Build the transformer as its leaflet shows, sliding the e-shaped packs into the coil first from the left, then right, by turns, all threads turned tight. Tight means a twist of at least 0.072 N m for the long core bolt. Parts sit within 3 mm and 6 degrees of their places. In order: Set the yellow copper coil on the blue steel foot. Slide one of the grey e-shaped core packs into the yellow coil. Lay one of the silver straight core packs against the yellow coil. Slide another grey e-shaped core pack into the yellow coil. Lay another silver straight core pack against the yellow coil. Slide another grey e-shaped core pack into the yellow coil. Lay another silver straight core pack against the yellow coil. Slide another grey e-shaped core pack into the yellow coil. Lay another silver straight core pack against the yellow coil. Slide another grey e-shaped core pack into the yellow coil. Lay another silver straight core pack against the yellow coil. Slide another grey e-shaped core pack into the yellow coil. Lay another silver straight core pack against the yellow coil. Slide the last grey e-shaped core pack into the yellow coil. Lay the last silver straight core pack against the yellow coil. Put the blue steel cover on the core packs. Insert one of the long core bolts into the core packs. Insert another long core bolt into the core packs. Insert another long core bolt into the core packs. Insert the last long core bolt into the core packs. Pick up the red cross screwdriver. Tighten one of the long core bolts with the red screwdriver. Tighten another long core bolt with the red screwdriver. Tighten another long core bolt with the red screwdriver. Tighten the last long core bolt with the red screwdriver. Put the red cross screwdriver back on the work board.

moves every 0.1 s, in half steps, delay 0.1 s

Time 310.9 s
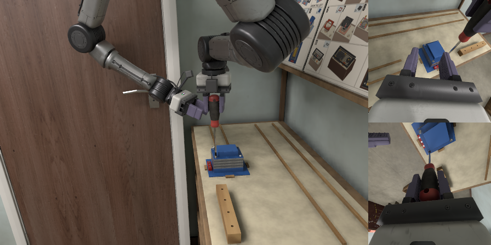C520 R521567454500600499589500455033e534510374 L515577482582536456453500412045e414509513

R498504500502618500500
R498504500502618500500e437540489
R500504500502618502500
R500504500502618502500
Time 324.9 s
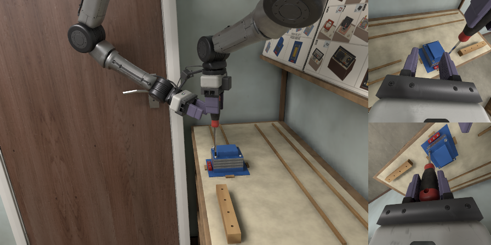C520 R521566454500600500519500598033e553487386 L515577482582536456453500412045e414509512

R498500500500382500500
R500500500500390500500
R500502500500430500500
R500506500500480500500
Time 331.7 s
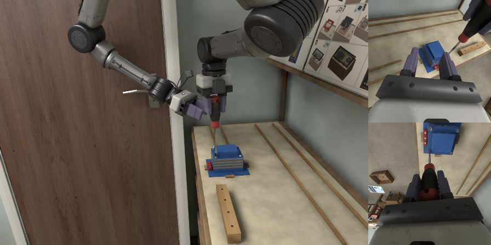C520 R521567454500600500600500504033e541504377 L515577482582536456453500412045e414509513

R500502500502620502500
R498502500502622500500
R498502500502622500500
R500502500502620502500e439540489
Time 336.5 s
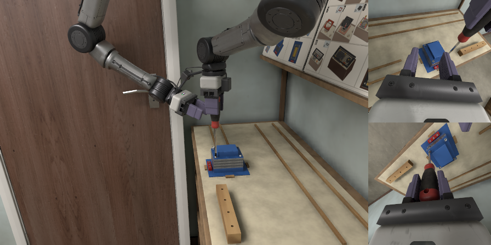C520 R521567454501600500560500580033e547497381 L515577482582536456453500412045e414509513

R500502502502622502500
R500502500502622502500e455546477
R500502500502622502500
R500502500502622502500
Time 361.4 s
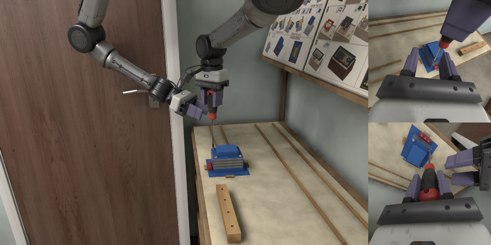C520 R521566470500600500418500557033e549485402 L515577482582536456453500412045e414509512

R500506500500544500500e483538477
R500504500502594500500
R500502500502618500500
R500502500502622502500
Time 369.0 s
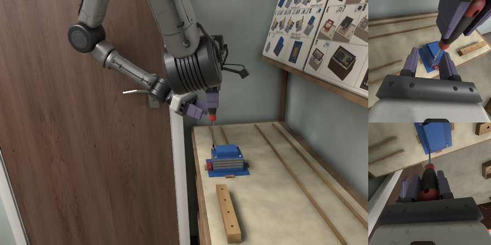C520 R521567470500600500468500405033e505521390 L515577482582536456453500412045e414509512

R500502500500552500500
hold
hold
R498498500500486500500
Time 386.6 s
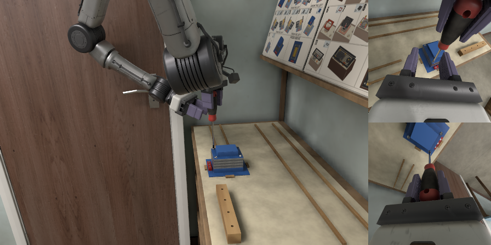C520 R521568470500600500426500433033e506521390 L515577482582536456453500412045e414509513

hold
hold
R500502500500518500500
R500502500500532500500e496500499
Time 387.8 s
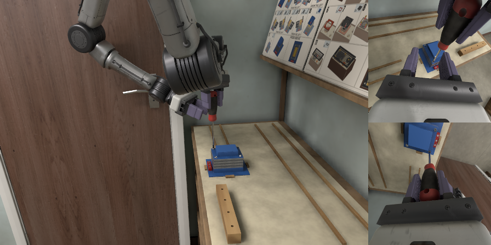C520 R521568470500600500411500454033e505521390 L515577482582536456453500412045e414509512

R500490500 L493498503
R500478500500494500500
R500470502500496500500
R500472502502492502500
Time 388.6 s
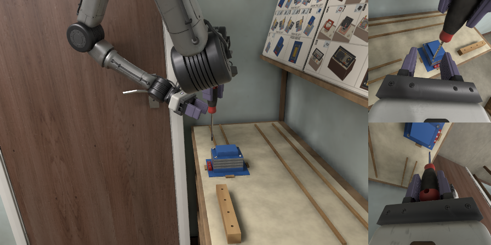C520 R522560472493599507427500431033e513519388 L514576483582536456453500412050e413508513

R518522519523438525500
R520544517514458518500
R514554514507478509500
R509548509
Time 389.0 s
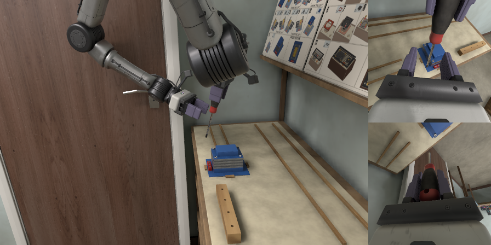C520 R526566475473595514459502409033e517516390 L514576483582536456453500412050e413508513

R504528503
R502510500500500500500
hold
hold
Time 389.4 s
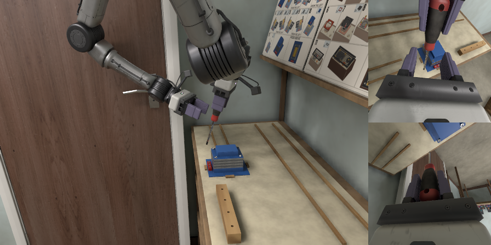C520 R526571476472595515461503408033e517516392 L514576483582536456453500412050e413508513

L509504495
L522510489
L535516481
L542518478
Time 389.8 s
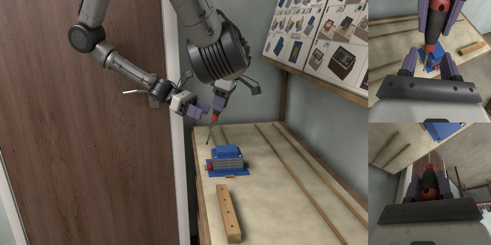C520 R526571476472595515460503408033e517516392 L517578481582536456453500412050e417511512

L537516481
R500500500 L530514486
L520510491
L511506493
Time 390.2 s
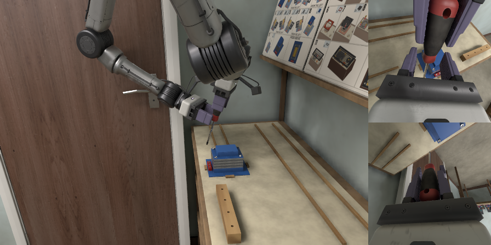C520 R526571476472595515460503408033e517516392 L525581477582536456453500412050e423515510

L505502497
hold
hold
L500500500500500500460
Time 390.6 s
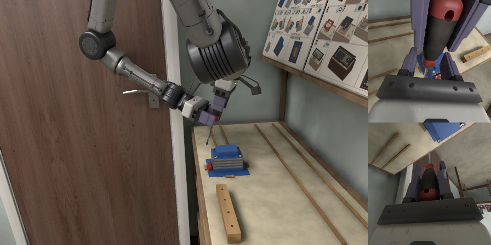C520 R526571476472595515460503408033e517516392 L526581477582536456453500412050e424515510

L500500500500500500460
L500500500500500500460
hold
L500500500500500500460
hold
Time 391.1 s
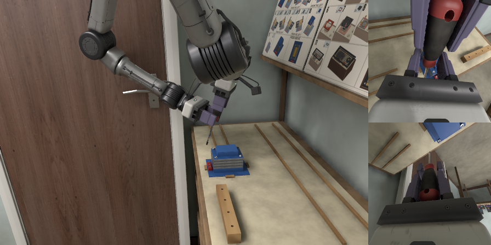C520 R526571476472595515460503408033e517516392 L526581477582536456453500412028e424515510

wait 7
R500500500500500500513
hold
hold
hold
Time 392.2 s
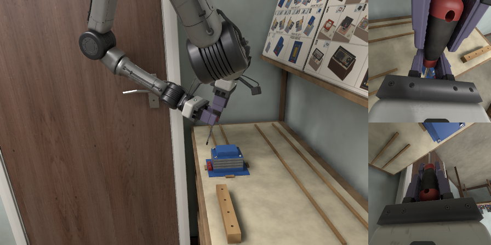C520 R526571476472595514461502408034e517516392 L526581477582536456453500412027e424515510

hold
hold
R500498500
R504490499
R507476495
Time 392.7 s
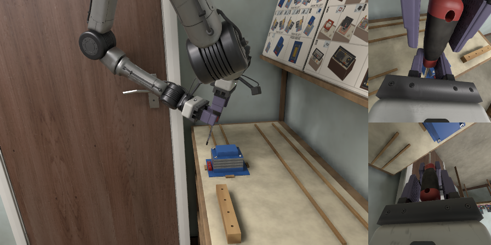C520 R526571476472595514461502408046e517516392 L525581477582536456453500412027e424515510

R513458492e520494487
R514446486
R510448473
R496462457
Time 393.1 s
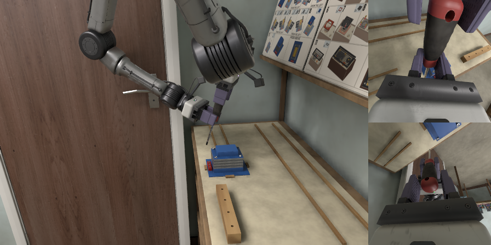C520 R529562474472595515461503408046e521516387 L526581477582536456453500412027e424515510

R479486436
R467502423 L500500500500498500500
R461512416 L506498503497492506500
R465512420 L513498508492482511500
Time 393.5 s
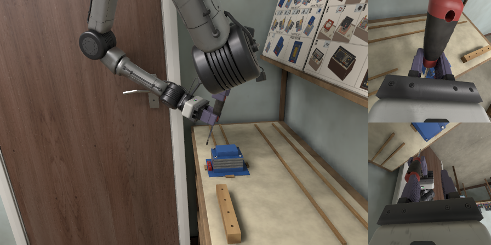C520 R524559460472595515460503408046e517520372 L526581477583536457454499411027e424515510

R474510440e485508435 L526496516487470520500
R481506461e494504457 L536498519482458530500
R492504483 L543496524479450533500
L541498526479446535500
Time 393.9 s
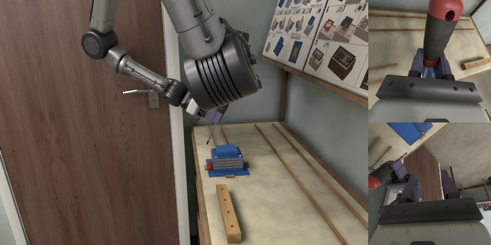C520 R519561449472595515460503408046e515521362 L532581480584547473478484404027e428516514

R500500500 L539500524479444537500
L539502524477444537500
L539506522477446537500
L537508523479446537500e553522481
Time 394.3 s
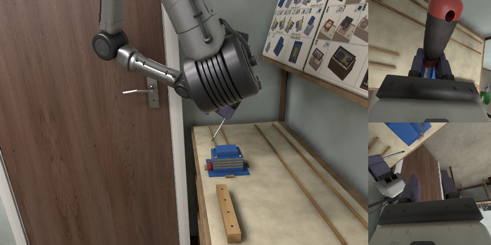C520 R519561449472595514461502408046e515521362 L540581485575566496523468408027e437519515

L537510523479446537500
L537512521477444537500
L536514519477444537500
L536516519479446537500
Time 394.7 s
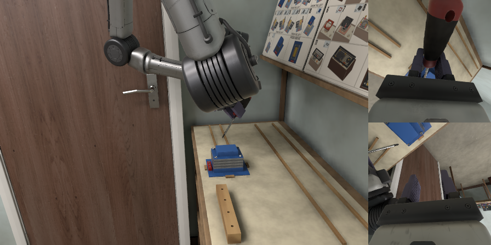C520 R519561449472595514461502408046e515521362 L548584490553584509565466432027e449524507

L536520519479446537500
L536520519479446537500e586512460
L534522517479444537500e592506465
R500500500 L534524517479446535500
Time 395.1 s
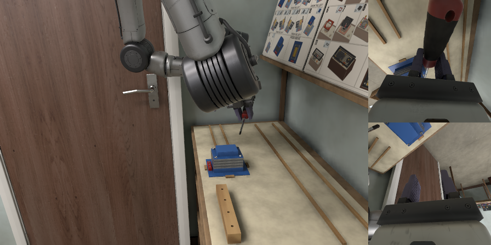C520 R519561449472595514461502408046e515521362 L555588494524597510593480469027e467527498

L529534512481454532500
L523544509484466524500
L514562504490480515500
L506576503495490505500
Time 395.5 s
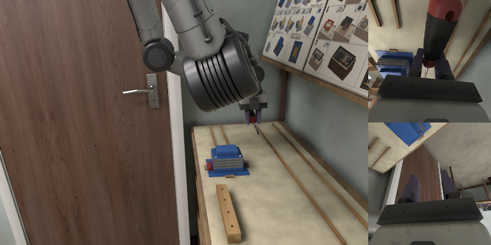C520 R519561449472595514461502408046e515521362 L561596496502600501600498500027e483525493

L500582502
L500578500
L500564500
L500548500
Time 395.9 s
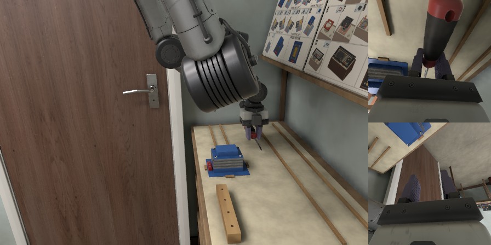C520 R519561449472595514461502408046e515521362 L561613496500600500600500503027e493523491

L498530502
L500516500
hold
hold
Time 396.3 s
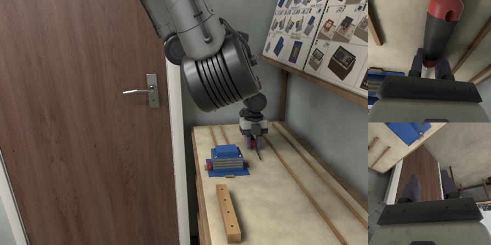C520 R519561449472595514461502408046e515521362 L561619496501600500600499503027e497521490

hold
hold
hold
L500502500
L500506500500500500521
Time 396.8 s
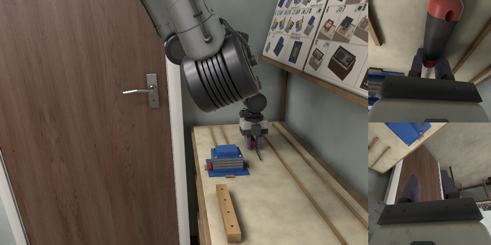C520 R519561449472595514461502408046e515521362 L561619496501600500600499503027e497521490

hold
hold
L500502500
hold
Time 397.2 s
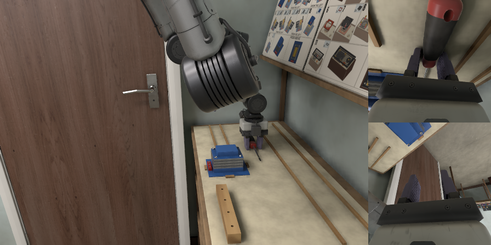C520 R519561449472595514461502408046e515521362 L561619496501600500600499503046e498521490

hold
L500498500
L500486500
L498472500
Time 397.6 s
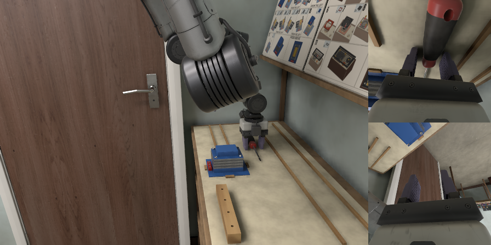C520 R519561449472595514461502408046e515521362 L561618496501600500600499502048e497522490

L488452500
L478434501
L458422500e409522515
L448420499e405518517
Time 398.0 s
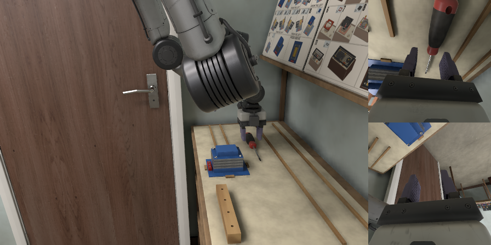C520 R519561449472595514461502408046e515521362 L557605496501600500600499503048e482526492

L450432497
L464450499
L482472499
hold
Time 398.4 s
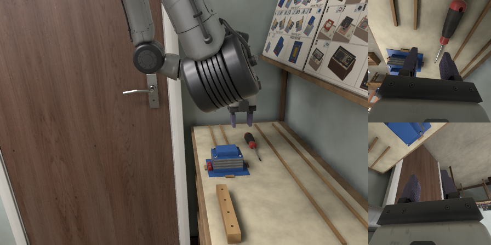C520 R519561449472595514461502408046e515521362 L549594496501600500600499502048e469528494

hold
hold
hold
hold
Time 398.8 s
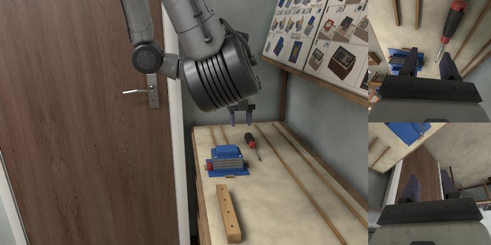C520 R519561449472595514461502408046e515521362 L549594496501600500600499503048e469528494

hold
hold
hold
hold
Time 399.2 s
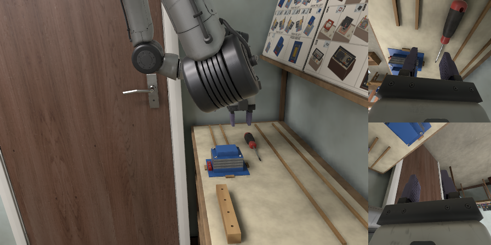C520 R519561449472595514461502408046e515521362 L549594496501600500600499503048e469528494

done
